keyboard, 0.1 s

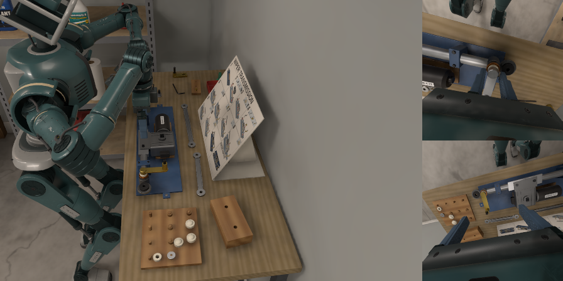R -176 671 868, 0 100 -1, -14 0 99, 110. L -247 835 1264, 3 100 -1, -15 1 99, 30. Base. Camera 928, 3 65 76, 100 -4 0

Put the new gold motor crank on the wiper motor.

R> a7 r1 s10 L> r11
